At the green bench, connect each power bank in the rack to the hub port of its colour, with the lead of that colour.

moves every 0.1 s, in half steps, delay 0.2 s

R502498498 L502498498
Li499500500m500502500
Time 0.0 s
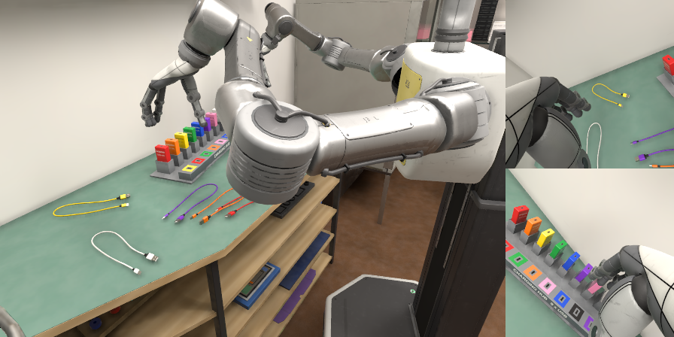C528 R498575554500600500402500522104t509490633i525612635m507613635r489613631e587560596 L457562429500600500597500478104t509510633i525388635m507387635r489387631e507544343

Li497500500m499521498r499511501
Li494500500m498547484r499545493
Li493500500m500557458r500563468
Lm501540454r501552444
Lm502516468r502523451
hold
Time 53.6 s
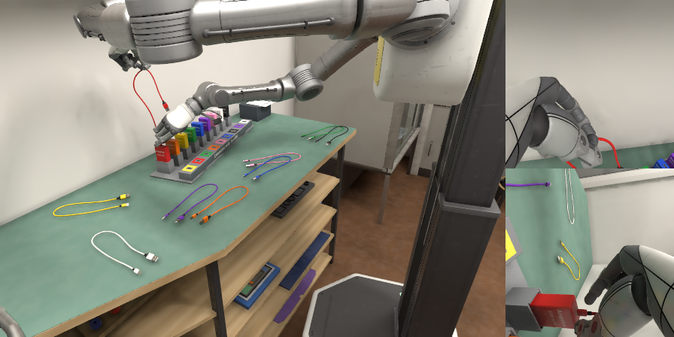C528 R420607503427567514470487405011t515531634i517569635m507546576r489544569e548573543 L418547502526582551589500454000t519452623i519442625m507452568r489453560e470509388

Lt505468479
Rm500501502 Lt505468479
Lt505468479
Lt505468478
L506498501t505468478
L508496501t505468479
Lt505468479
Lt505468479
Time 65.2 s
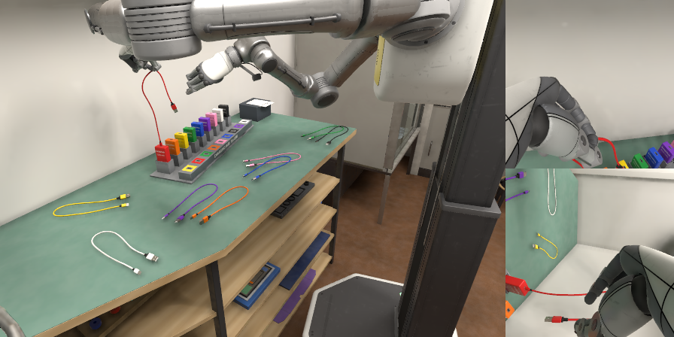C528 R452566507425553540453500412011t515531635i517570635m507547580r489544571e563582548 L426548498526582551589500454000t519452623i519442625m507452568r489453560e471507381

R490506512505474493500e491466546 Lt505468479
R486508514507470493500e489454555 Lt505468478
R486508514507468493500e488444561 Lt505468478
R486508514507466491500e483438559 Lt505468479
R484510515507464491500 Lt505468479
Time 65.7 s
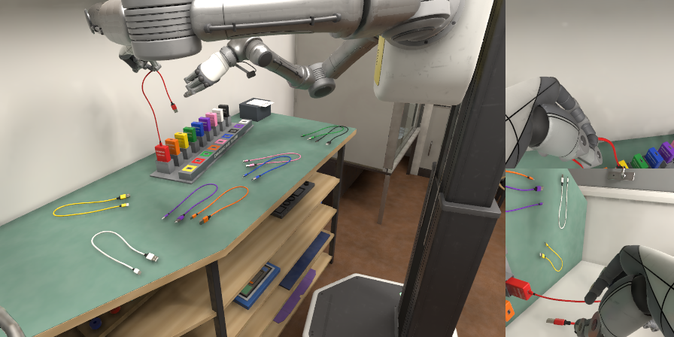C528 R449568509421555527472507404011t515531635i517570635m507547580r489544571e562575557 L426548498526582551589500454000t519452623i519442625m507452568r489453560e471507381

R484508515507464493500 Lt505468479
R484508515505466493500 Lt505468479
R484508515507466491500 Lt505468478
R482508515507466491500 Lt505468478
R480510511505472493500 Lt505468479
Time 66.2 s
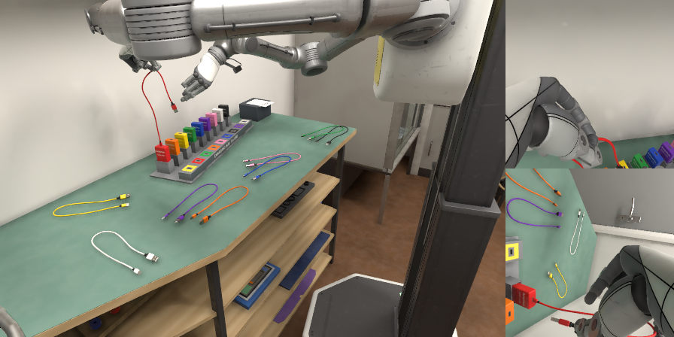C528 R444571511420559507501514401011t515531635i517570635m507547580r489544571e558558571 L426548498526582551589500454000t519452623i519442625m507452568r489453560e471507381

R479514506505478493500 Lt505468479
R478516502503486495500 Lt505468479
R477518498502494498500 Lt505468479
R481518497 Lt505468478
R488512498500500500500 Lt505468478
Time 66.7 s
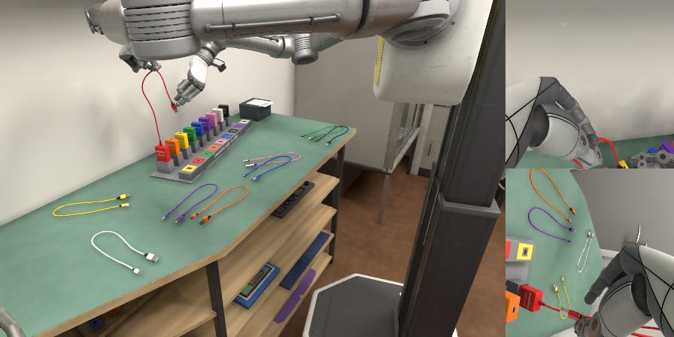C528 R438576514424564491526518405011t515531635i517570635m507547580r489544571e549548571 L426548498526582551589500454000t519452623i519442625m507452568r489453560e471507381

R494506499 Lt505468479
Lt505468479
Lt505468479
Lt505468479
Lt505468478
R500498500500500498500 Lt505468478
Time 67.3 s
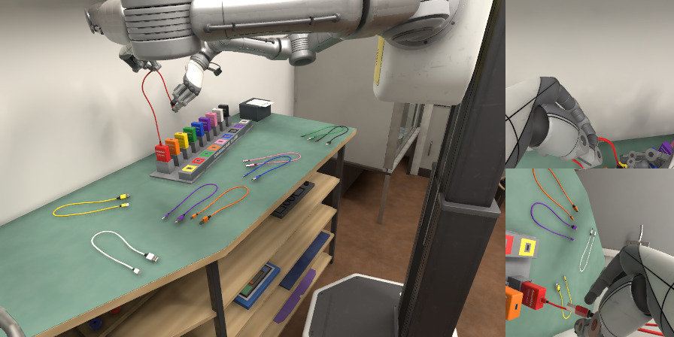C528 R435579513424564491526518405011t515531635i517570635m507547580r489544571e546548568 L426548498526582551589500454000t519452623i519442625m507452568r489453560e471507380

R496498499499500496500t500502500i499502501 Lt505468479
R498498498499500496500t501505500i500498501 Lt505468479
Rt501506500i500496500 Lt505468479
Rt501506500i501493500 Lt505468479
Rt501505500i501494500 Lt505468478
Rt501505500i501494500 Lt505468478
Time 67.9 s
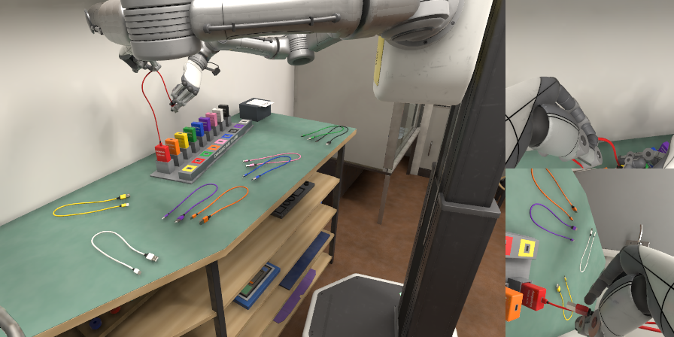C528 R434579513426566491527517405007t516534635i516570636m507547580r489544571e545547567 L426548498526582551589500454000t519452623i519442625m507452568r489453560e471507380

R502498500t501505500i501494500 Lt505468479
Rt501505500i500494500 Lt505468479
Rt501509497i501490497m500500499r500500499 Lt505468479
Rt502523490i504476489m500500497r500500497 Lt505468479
Rt504536481i507465480m500500496 Lt505468478
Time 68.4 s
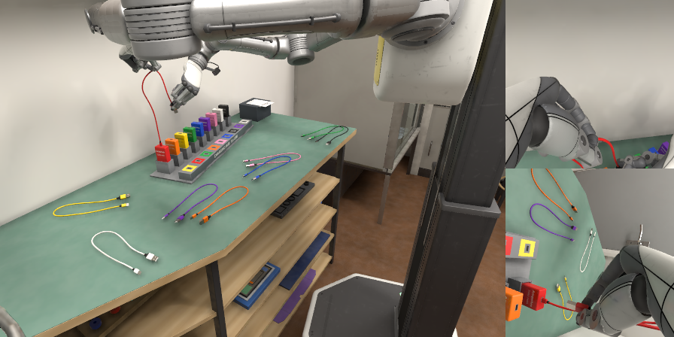C528 R434579513426566491527517405000t517541635i517562637m507547580r489544571e545547567 L426548498526582551589500454000t519452623i519442625m507452568r489453560e471507380

R506502497500502500500t505537479i508464478r500500497 L508502501t505468478
R512508496498506500500t505538480i507463478m500500497r500500497 L512510500t505468479
R521520492498510500500t505537480m500500497r500500497 L522520498t505468479
R533532489496516501500t505537480m500500497r500500497 L532532497t505468479
R542544483494522503500t505537480m500500497r500501497 L543544493t505468479
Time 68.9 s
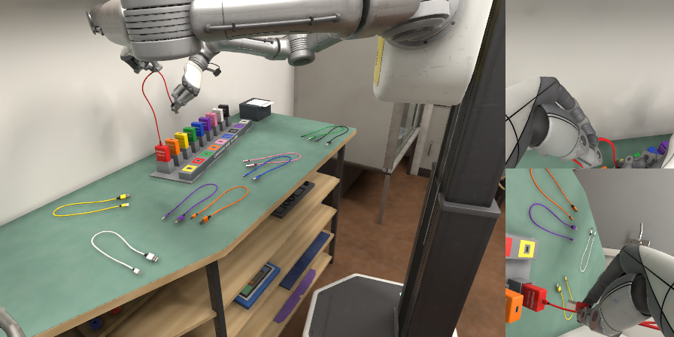C528 R434579513425566491526516405000t517543634i517560636m507547576r489544568e546549568 L427548498526582551589500454000t519452623i519442625m507452568r489453560e471507380

R551556477492528503500t505537480m500500497r500501497 L551556490t505468479
R553562477492530501500t505537480m500500497r500501497 L553562489t505468479
R551564477492532501500t505537480m500500497r500501498 L551566490t505468479
R543566479492534503500t505537480m500501497r500501498 L545568493t505468479
R538568482490534504500t505537480r500502499e563596429 L540570497t505468479e503530504
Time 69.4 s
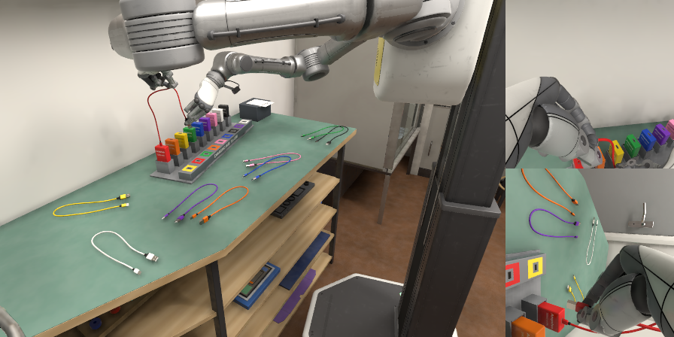C528 R445593509425566505503511401000t517543634i518560636m507547571r489545562e560565567 L438562496526582551589500454000t519452623i519442625m507452568r489453560e472511375

R526564486492532503500t505537480m500501499 L530566499t505468479e501528508
R515558491494530501500t505537480 L518558501t505468479
R504550497494524499500t505537480 L507552503t505468479
R494542501496520499500t505537480 L497542507t505468479
R487530504498514498500t505537480 L489530508t505468479
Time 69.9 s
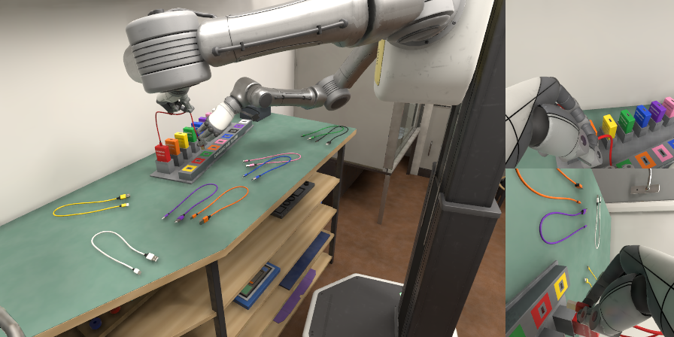C528 R454611505428566522473503404000t517543634i518560636m507548568r489547560e575587549 L447581495526582551589500454000t519452623i519442625m507452568r489453560e473519375

R483518507498508498500t505537480 L483516509t505468479
R485508509t505537480 L485506509t505468479
R489502506t505537480i508462478 L489502506t505468479
R494498503500500500500t504537480 L495500505t505468479
Rt504537481 L500498502t505468479
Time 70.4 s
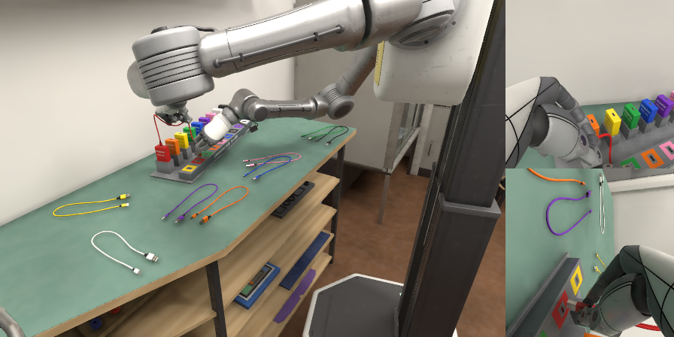C528 R450619507432568528462500407000t517543634i518560636m507548568r489547560e575591542 L443589497526582551589500454000t519452623i519442625m507452568r489453560e473523379

Rt504537481 Lt505468479
R502498500500500500500t504537481 Lt505468479
Rt504537480 Lt505468479
R501504504494494501500t504537480 L502502502t505468479
R501512506484486503500t504537480 L503510504t505468479
R501512508484488503500t504536480 L501514504t505468479
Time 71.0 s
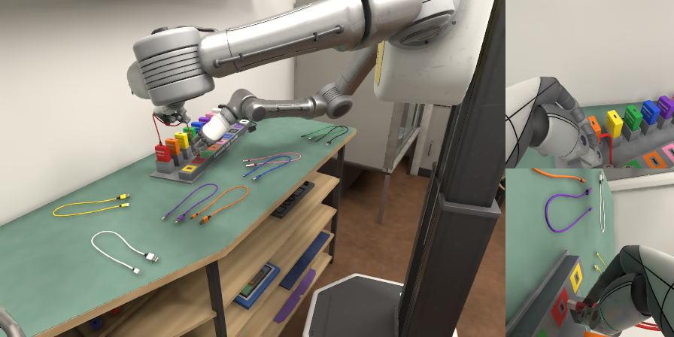C528 R449619507432568528462500408000t517544634i517560636m507548568r489547560e574590542 L442589498526582551589500454000t519452623i519442625m507452568r489453560e473524380

R497506509t504536480 L499508504t505468479
R495502505t504536480i508462477 L496502503t505468479
R496500501t504536481 L496500501t505468479
R496500501t504536481 L496500501t505468479
R494500503498500500500t504536481 L496500503t505468479
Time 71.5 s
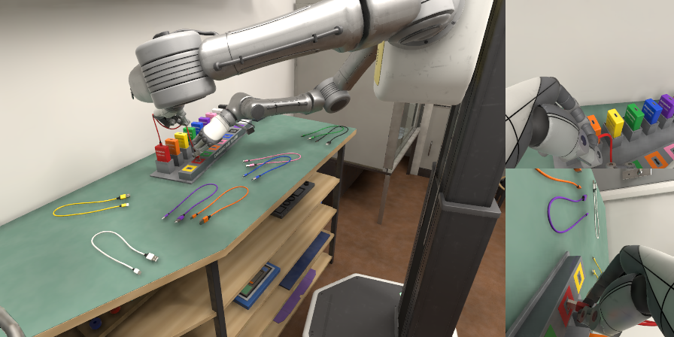C528 R448622508430569517469491405000t517544634i517560636m507548568r489547560e573587548 L441591499526582551589500454000t519452623i519442625m507452568r489453560e473525381

R496500501501500504500t504536481 L498500502t505468479
R500500500503500508500t504536481 L500498502t505468479
R506502497507498515500t504536481 L504498499t505468479
R510504496510496525500t504536481 L510498498t505468479
R510506496508494527500t504536481 L512500496t505468479
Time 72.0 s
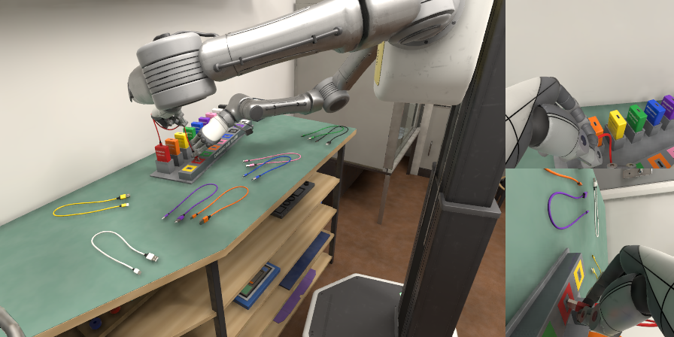C528 R447622509428567518469492405000t517544634i518560636m507548568r489547560e573587548 L439592499526582551589500454000t519452623i519442625m507452568r489453560e473526382

R510508498508492523500t504536481 L510502496t505468479
R508510499507496517500t504536481 L508504499t505468479
R506512497504500512500t504536481 L506506499t505468479
R504510497501502506500t504536481 L506504499t505468479
R504508499t504536481 Lt505468479
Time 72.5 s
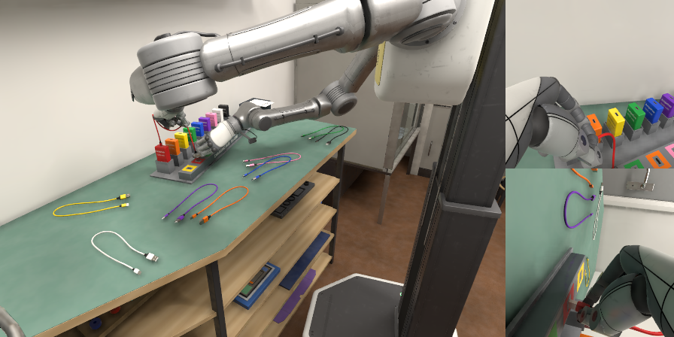C528 R448622508415550519475493403000t517544634i518560636m507548568r489547560e580590547 L441592498526582551589500454000t519452623i519442625m507452568r489453560e473526381

Rt504536481 Lt505468479
Rt504536481 Lt505468479
Rt504536481 L502498500t505468479
R500506500t504536481 L502500500t505468479
R500508500500496498500t504536481i508462477 Lt505468479
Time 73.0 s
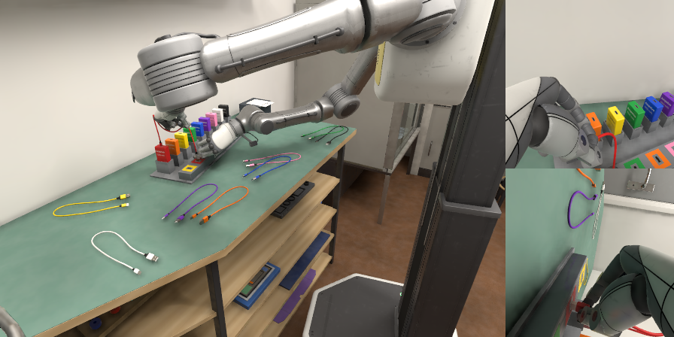C528 R449623508414547520474493404000t517543634i518560636m507548568r489547560e581592545 L442593498526582551589500454000t519452623i519442625m507452568r489453560e473527381

R500512500t503536481 L502502500t505468479
R498514500498498498500t503536481 Lt505468479
R500516500t503536481 L502502500t505468479
R500518502497498496500t503536481 L500504500t505468479
R498520502497498496500t503536481 Lt505468479
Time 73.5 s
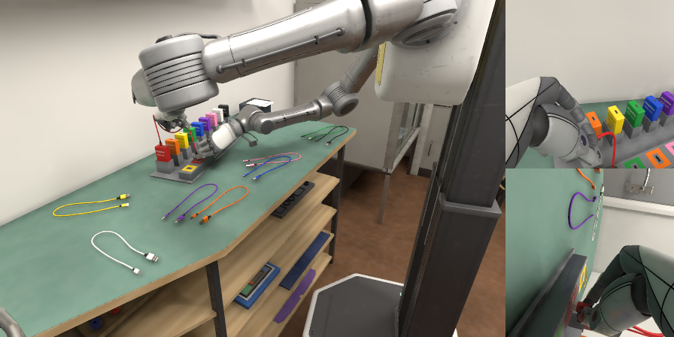C528 R449623508414547518476492403000t517543634i517560636m507548568r489547560e580590547 L442594498526582551589500454000t519452623i519442625m507452568r489453560e473527381

R498520502t503536481 L500502502t505468479
Rt505537480i508463478 L500502502t505468479
Rt505537480 L500502500t505468479
Rt505537480 Lt505468479
Rt505537480 Lt505468479
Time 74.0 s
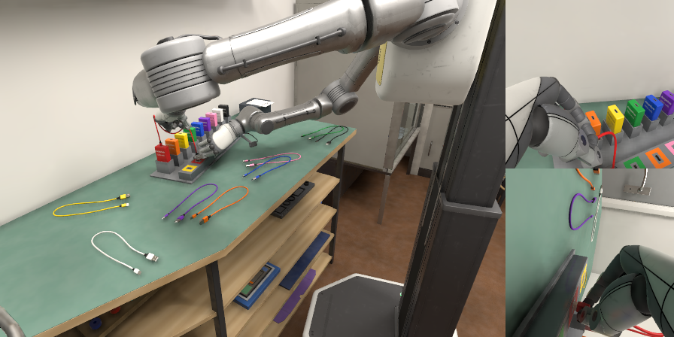C528 R449624508413547516477491403000t517544634i517560636m507548568r489547560e580589548 L442595498526582551589500454000t519452623i519442625m507452568r489453560e473528382

Rt505537480 Lt505468479
R498520500t505537480 Lt505468479
Rt505537480 L498500500t505468479
Rt505537480 L496500499t505468479
Rt505537480 L496502499t505468479
Rt505537480 Lt505468479
Rt505537480 Lt505468479
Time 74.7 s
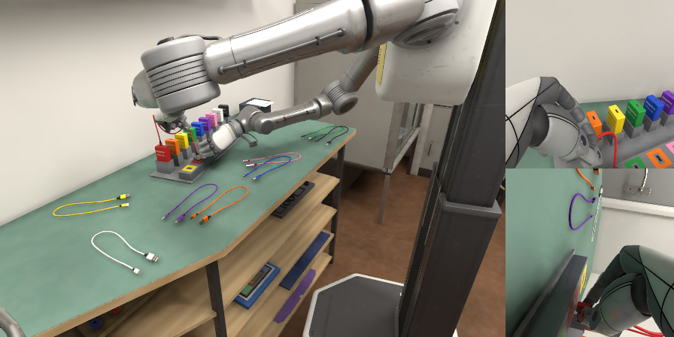C528 R449624508413547516477491403000t517544634i517560636m507548568r489547560e580589548 L441595498526582551589500454000t519452623i519442625m507452568r489453560e473528382

Rt505537480 Lt505468479
Rt505537480 L500498500t505468479
R498510498502500498500t505537480 L500494500t505468479
R500504498504502497500t505537480 L500492500t505468479
Rt505537480 Lt505468479
R498508500500500500500t505537480 L502498500t505468479
R500512500497502505500t505537480 L504500499t505468479
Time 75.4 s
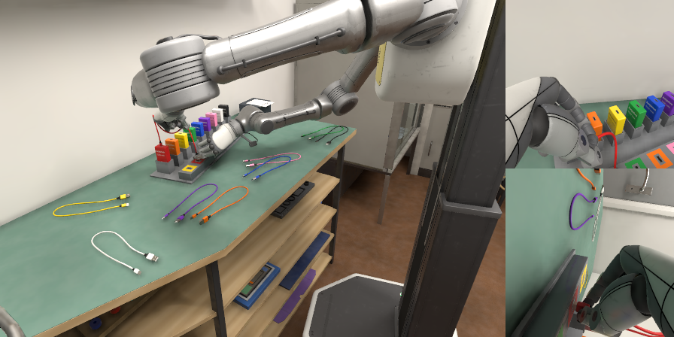C528 R449624508414548517476492403000t517544634i517560636m507548568r489547560e580590547 L441594498526582551589500454000t519452623i519442625m507452568r489453560e473527382

R500516502495502505500t505537480 L504504499t505468479
R498518500497498494500t505537480 L502506500t505468479
R494520501499492484500t505537480 L498504500t505468479
R496522503498496490500t505537480 L498504500t505468479
R500526502496502501500t505537480 L500506500t505468479
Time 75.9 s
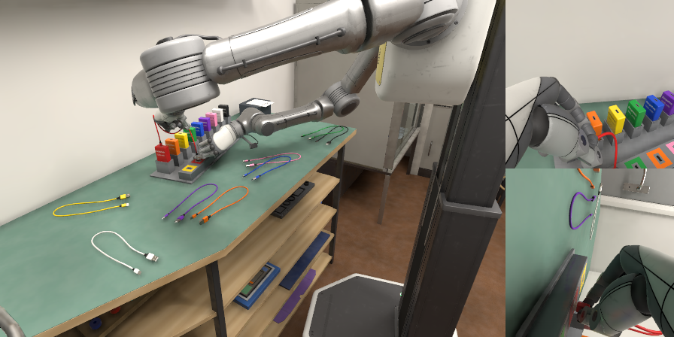C528 R449624508413547517476490403000t517544634i517560636m507548568r489547560e580590547 L441595498526582551589500454000t519452623i519442625m507452568r489453560e473528382

Rt505537480 Lt505468479
Rt505537480 L500500500t505468479
Rt505537480 Lt505468479
Rt505537480 Lt505468479
Rt505537480 Lt505468479
R498512500502500498500t505537480 Lt505468479
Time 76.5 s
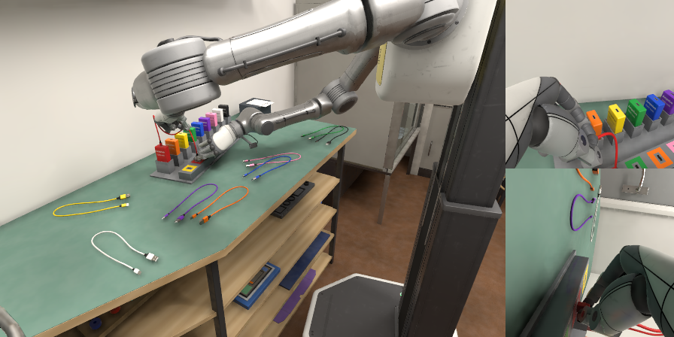C528 R449625508414548515477489403000t517544634i517560636m507548568r489547560e580589549 L441595498526582551589500454000t519452623i519442625m507452568r489453560e473528382

R498506498506502497500t503529486i506470485 Lt505468479
R498502498t501510496i502489496 Lt505468479
R498498498504500499500t500499500i500501500 Lt505468479
Lt505468479
Ri500501500 Lt505468479
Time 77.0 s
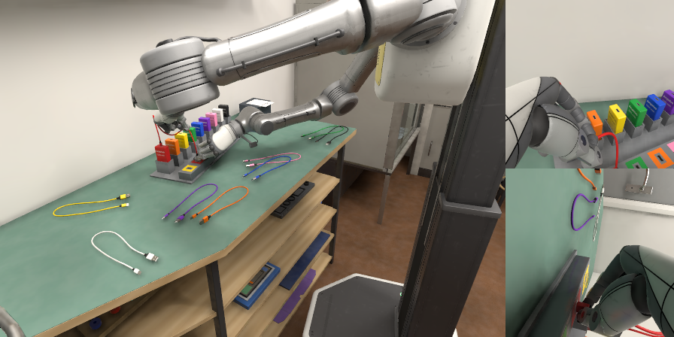C528 R449625508414548517476492403000t517543634i517561636m507548568r489547560e580590548 L441596498526582551589500454000t519452623i519442625m507452568r489453560e473528382

Rt500500499 Lt505468479
Rt500498500i500503500 Lt505468479
Rt499493499i499507499m500500502r500499503 Lt505468479
Rt498490500i498508499m500497505r500497506 Lt505468479
Rt499492500i499505500m500499507r500497507 Lt505468479
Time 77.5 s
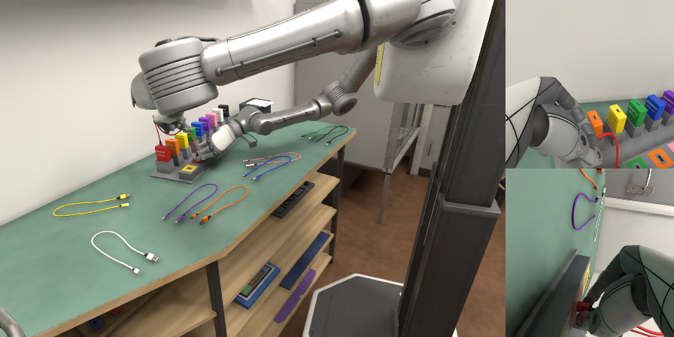C528 R448625508414548517476493403000t517539634i517564636m507548568r489547560e580590548 L441595498526582551589500454000t519452623i519442625m507452568r489453560e473528382

Rt500497500m500500504r500498507 Lt505468479
Rm500500502 Lt505468479
Rt500500501m500500502r500500503 Lt505468479
Lt505468479
Rm499500502 Lt505468479
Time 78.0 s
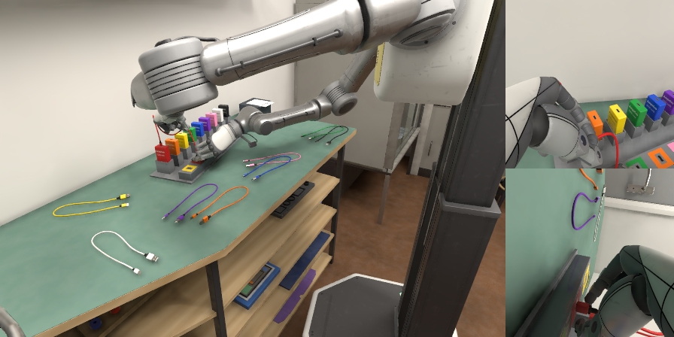C528 R448625508414548517476493403011t515531634i516570636m507547574r489543570e580590548 L441595498526582551589500454000t519452623i519442625m507452568r489453560e473528382

Rm499500502 Lt505468479
Rm500500502 Lt505468479
Rm500500503 Lt505468479
Lt505468479
Rm500501502 L506498501t505468479
L508498501t505468479
Lt505468479
L504496499t505468479
Lt505468479
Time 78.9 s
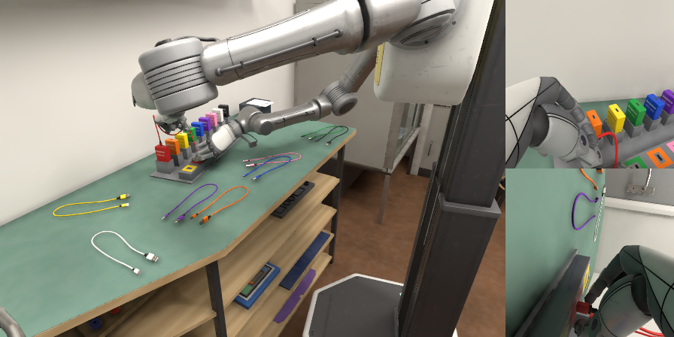C528 R448625508414548517476493403011t515531635i516570636m507547580r489544571e580590548 L441596498526582551589500454000t519452623i519442625m507452568r489453560e473528382

Lt505468479
Lt505468479
R506494499 Lt505468479
R512488496 Lt505468479
R523480494e517510491 L501500496t505468479
R533470491e527512492 L498504490t505468479
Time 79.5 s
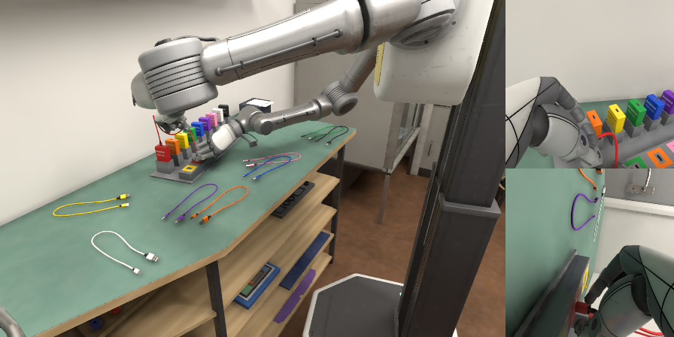C528 R449624508414548517476493403011t515531635i516570636m507547580r489544571e580590548 L441595498526582551589500454000t519452623i519442625m507452568r489453560e473528381

R539458492 L495510483t505468479
R538446496 L492516477t505468479
R533434503 L490516477t505468479
R532426507 L491510483t504469480
R528422512 L496506490t503473483i506526480m500500501r500501501
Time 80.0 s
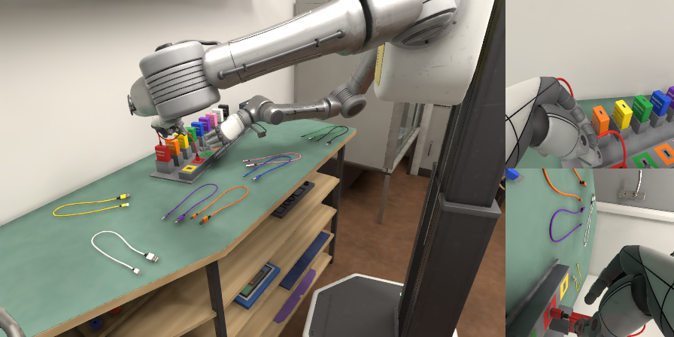C528 R458613506414548517476493403011t515531635i516570636m507547580r489544571e588592548 L439598494526582551589500454000t519452623i519442625m507452568r489453560e474529379

R526422512 Lt502483490i504517489m500501505r500502505
R522436511 L504486497t500500497i501504497m500502508r500502507
R515456506e498494511 L501464496t499508499i500497499m499501506r500502509
R510472511500502500500 L501436494t498512499i499492499
R507482517500504498500 L501414494t498513500i499490500m500500502r500501504
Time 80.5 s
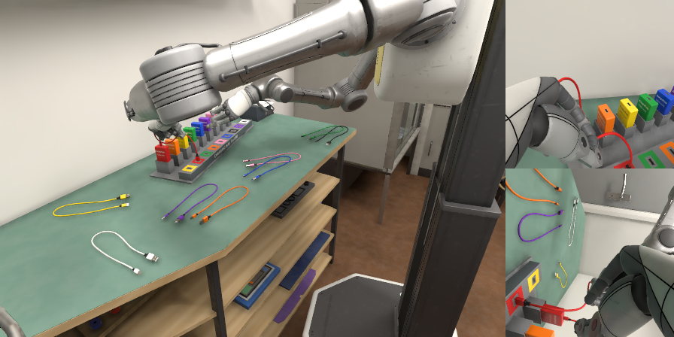C528 R464594509414548517476493403011t515531635i516570636m507547580r489544571e591589555 L438598492526582551589500454000t519454623i519442624m507454574r489455566e475530378

R506482536499508496500 L501414494t499507500i499494500m500500502
R507478556499512494500 L501432496t500502500m500500502
R510472573499516492500 L502460498t500499500m500500502
R510466587500520490500 L502482500m500500503
R509464594500522490500
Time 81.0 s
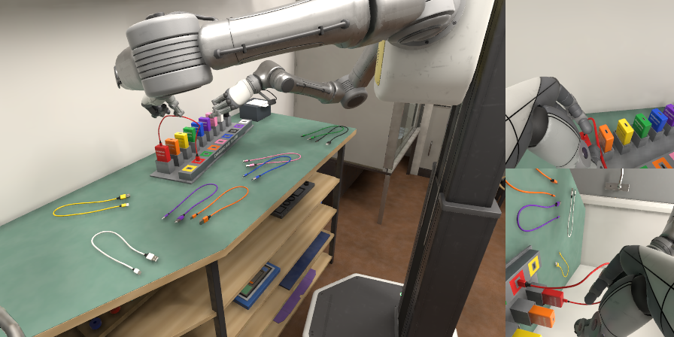C528 R466589517417551522471493405011t515531635i516570636m507547580r489544571e592587558 L437580491526582551589500454007t517467622i518433623m507454577r489457571e473519373

R509464594498522490500e499474533
R509464594500522490500e497472533
R511462593500520490500e496468535 Lm500499500
R510464586500520490500
R508470576500518490500
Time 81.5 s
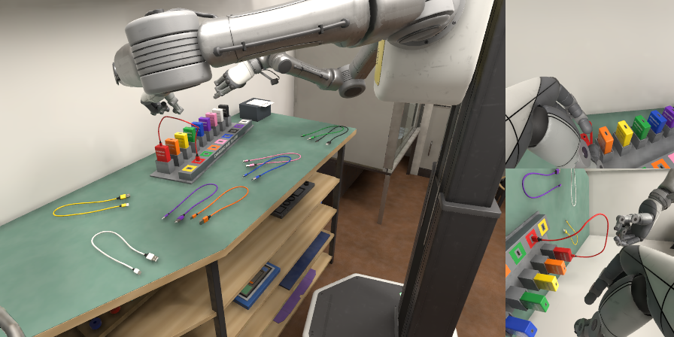C528 R469580543428559537452496412011t515531635i516570636m507547580r489544571e594580568 L437578491526582551589500454006t517466622i518433623m507454580r489457571e473518373

R507478558501514492500
R506484537499510496500
R503488520
hold
hold
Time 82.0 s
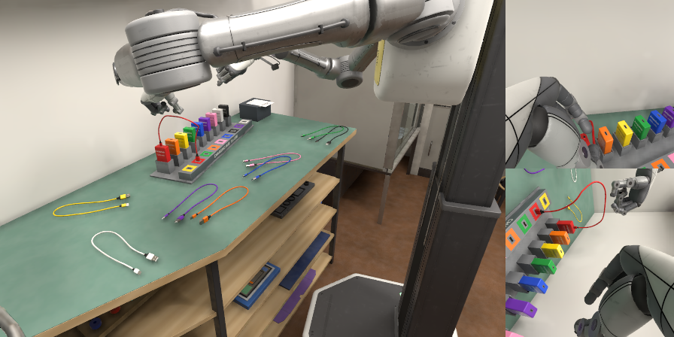C528 R471573563439564546440499420011t515531635i516570636m507547580r489544571e594573576 L437578491526582551589500454007t517466622i518433623m507453580r489457571e473518373

hold
hold
L502498498
R501500496
L502498498
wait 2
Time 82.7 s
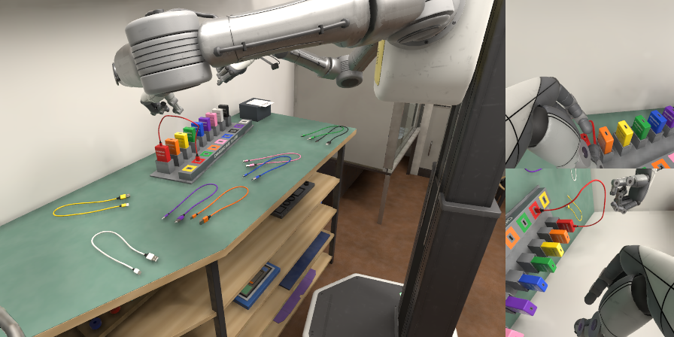C528 R471573563439564546440500420011t515531635i516570636m507547580r489544571e594573576 L437578491526582551589500454007t517466622i518433623m507453580r489457571e473518373

hold
L504500499500500498500
L508502501501498494500
L514506502500492488500e497496509
L521512503498488478500e496498515
L525514506499482470500e497504517
L534520507498476462500e495504521
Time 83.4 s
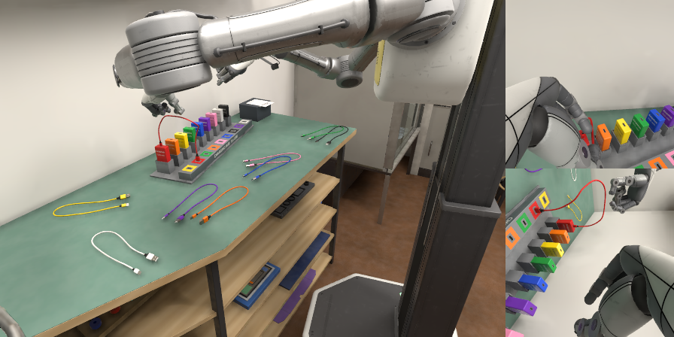C528 R471573563439564546440500420011t515531635i516570636m507547580r489544571e594573576 L438579491529581552590495457007t517466622i518433623m507453580r489457571e473517373

L540524508495470456500e494500525
L543530505492466451500e494502527
L547534502489460445500e493498532
L549536500484454442500e493498534
L550536498478448443500
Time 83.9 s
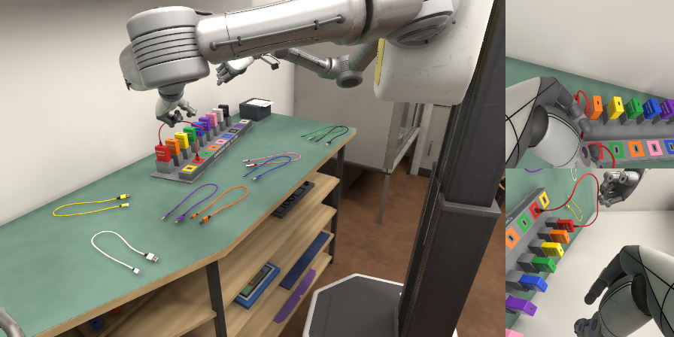C528 R471573563439564546440500420011t515531635i516570636m507547580r489544571e594573576 L448585493544568558589459480007t517466622i518433623m507453580r489457571e472517378

L551538492473442444500
L554542483469438444500
L553542477463436447500
L552538471458434452500e496494539
L551536463455432459500e496490539
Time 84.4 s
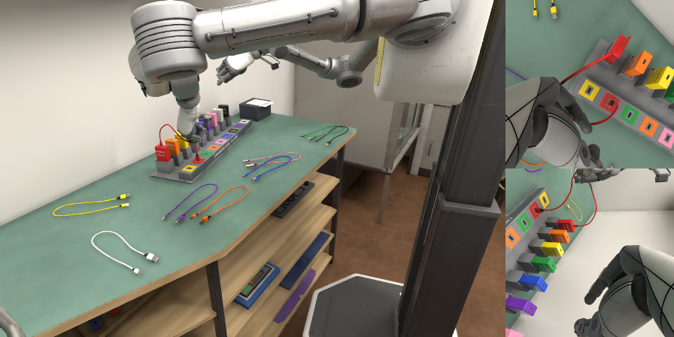C528 R471573563439564546440500420011t515531635i516570636m507547580r489544571e594573576 L460594493545557569557423527007t517466622i518433623m507453580r489457571e471516386

L551534455450432466500
L552528447445432471500i499499501
L560524435443432475500
R509490492502500500500 L561512427444434483500i496491502
R507492491 L548504433445440489500i497492502
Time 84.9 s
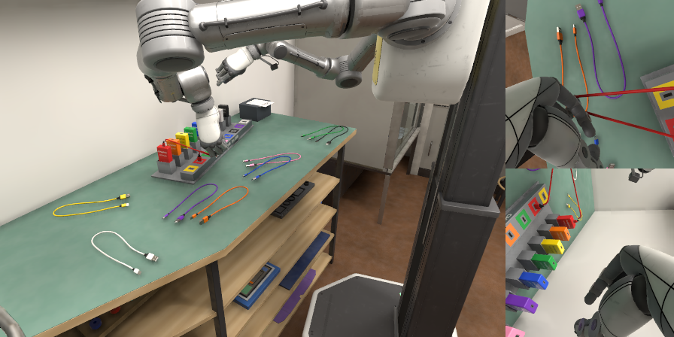C528 R470574564439564546439499420011t515531635i516570636m507547580r489544571e594573576 L472606484523574563487439578003t517466622i521441622m507453580r489457571e469514397

L535502442446446493500i496491502
L526498451451454496500i498493501
L521496458455462499500i500501499
L520492464462468500500
L519490470470474501500i500503499
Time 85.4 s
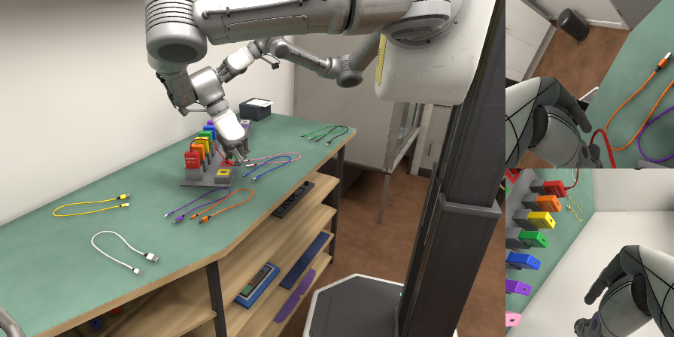C528 R471573562439564547440500420011t515531635i516570636m507547580r489544571e594572576 L484609465505596527439482577008t517466622i518430625m507453580r489457571e470511403

L516492473476482502500i500502500
L509494482484490503500
L505496491492494501500
hold
Lt500498500
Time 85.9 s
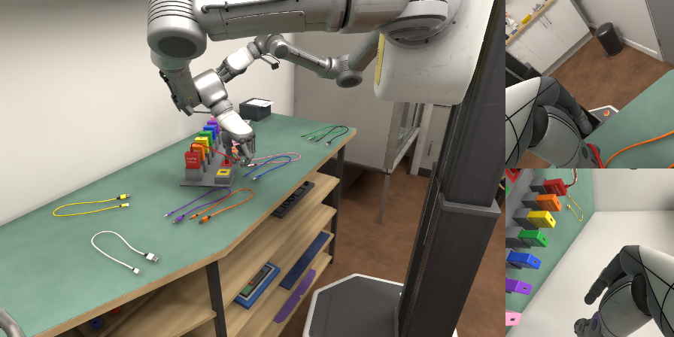C528 R471573563439564546440500420011t515531635i516570636m507547580r489544571e594572576 L487607457500600502424499565007t517466622i518432624m507453580r489457571e470510407

hold
Lt500497500
L501502496
L501508496
L501518496
L503528495
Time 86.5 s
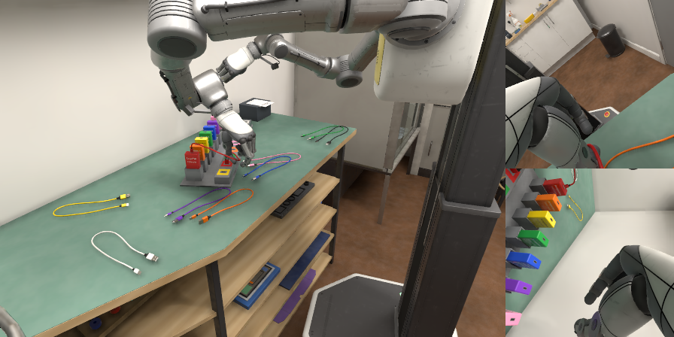C528 R471573563439564546440500420011t515531635i516570636m507547580r489544571e594572576 L487607457500600500423500563007t517466623i518433624m507453580r489457571e470510407

L501538496t500498499
L502548498
L502552498
L502546498
L502536498
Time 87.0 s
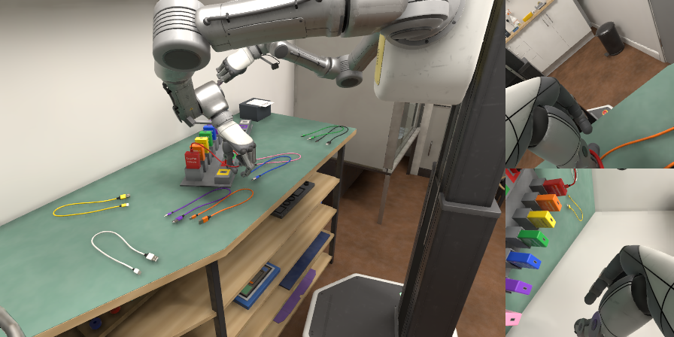C528 R471573563439564546440500420011t515531635i516570636m507547580r489544571e594572576 L487615457500600500423500563005t517464622i518433624m507453580r489457571e471517409

L502524498
L502514498
Lt500501500
hold
L502498498
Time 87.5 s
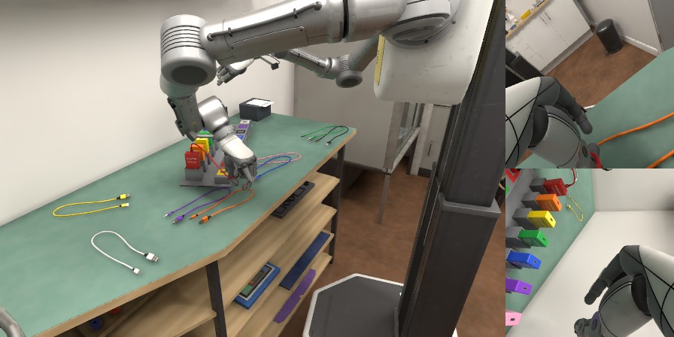C528 R471573563439564546440500420011t515531635i516570636m507547580r489544571e594572576 L487626457500600500423500564005t517464622i518433624m507453580r489457571e472524411

hold
hold
hold
R502496498 L501498496
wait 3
L505508493500504500500
L510520488500510500500
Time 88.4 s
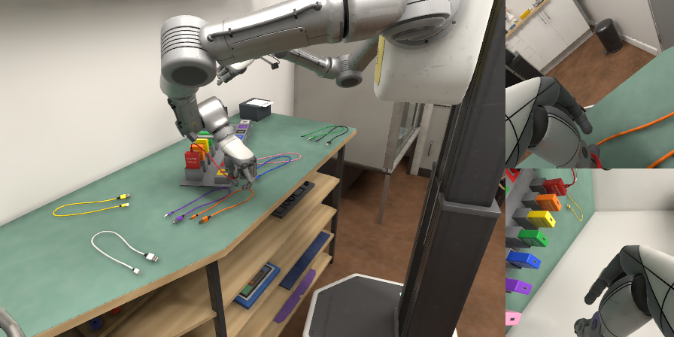C528 R471573563439564546440500420011t515531635i516570636m507547580r489544571e594572576 L487626456500600500423500564007t517466622i518433624m507453580r489457571e472524411

L516530485500512500500
L516534485500514502500
L512532488500510502500t500498500
L509530490500504500500t501496500
L507524493t501493500
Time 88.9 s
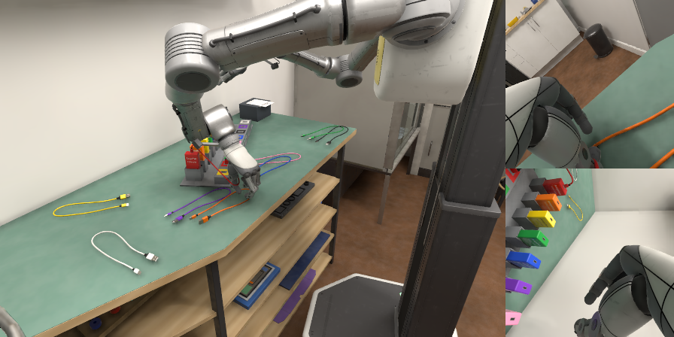C528 R471573563439564546439500420011t515531635i516570636m507547580r489544571e594572576 L489633454500600500429500571010t516469623i518433624m507453580r489457571e473527412

L507518493t501491499
Lt502490498
Lt502488498
Lt502487498
L507504491t501494498i500502500
Lt501497499i501505500
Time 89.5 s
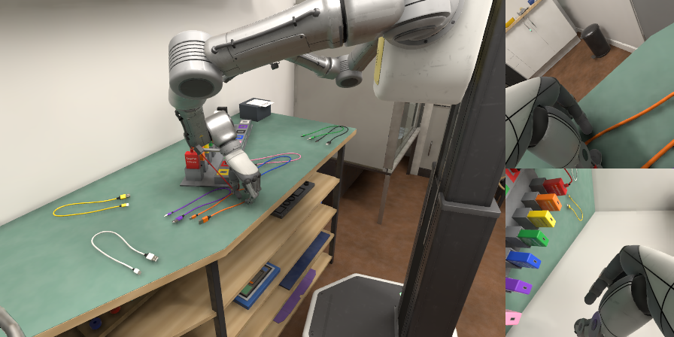C528 R471573563439564546439500420011t515531635i516570636m507547580r489544571e594572576 L490637454500600500430500571011t516470623i518433624m507453580r489457571e474530414

Lt501498499i501505500
Lt501498499i501505500
Lt500497499i500505500
Lt500498499i500505500
Lt500498500i500505500
